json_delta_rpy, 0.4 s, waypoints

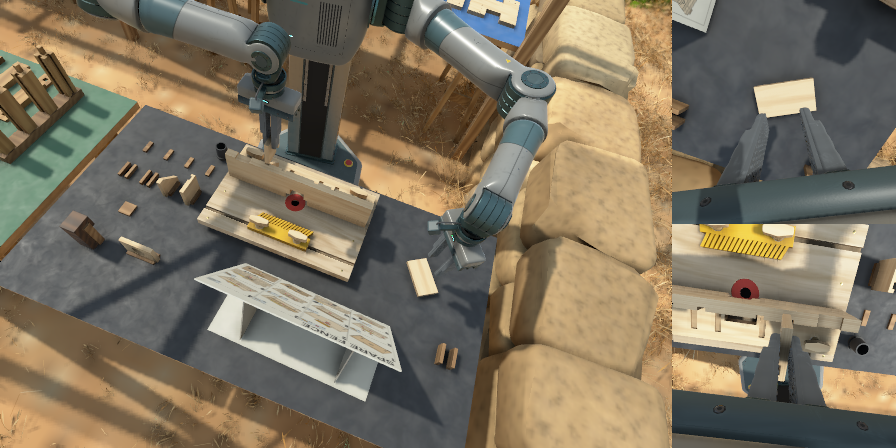R 527 -20 1035, 0 -1 -100, -17 -99 1, 11. L 705 455 930, -1 0 -100, -93 -38 1, 40. Base. Camera 1116 159 1748, -49 3 -87, -18 98 13

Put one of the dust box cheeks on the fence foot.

{"right": {"position": {"x": -8.2, "y": 43.0, "z": -18.0}, "rotation": {"roll": 0.5, "pitch": -0.1, "yaw": 0.1}, "grip": 0.00}, "left": {"position": {"x": 0.1, "y": -0.4, "z": 0.2}}}
